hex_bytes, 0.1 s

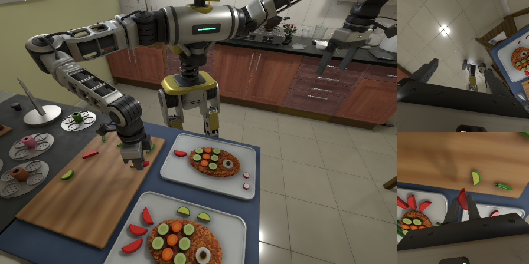R -166 472 348, 0 100 0, -11 0 99, 20. L 470 235 592, 0 100 0, -91 0 -43, 110. Base. Camera 1357, 3 68 73, 100 -5 0

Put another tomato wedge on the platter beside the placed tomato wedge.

6EF85A8058097F6750D3F800800800800800800000800800800
